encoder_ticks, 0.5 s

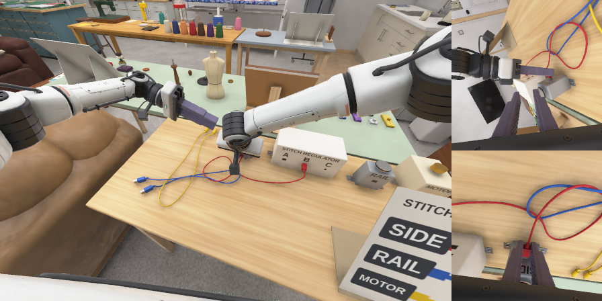R joints 105 1 -126 89 -103 61 -73, 545 -13 885, 46 -11 -88, 22 98 0, 15. L joints 87 34 -105 51 -11 78 155, 563 96 1014, -15 -91 -37, 30 32 -90, 27. Torso joints 380. Base. Head 6 48. Camera 148 8 1347, 66 7 -74, 11 -99 0
3244,2056,618,3058,871,2740,1219,15,3036,2430,853,2629,1921,2936,3807,27,380,0,0,2048,2117,2595

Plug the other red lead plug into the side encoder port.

3240,2057,617,3039,871,2736,1203,0,3034,2427,853,2623,1922,2938,3806,27,380,0,0,2048,2117,2595
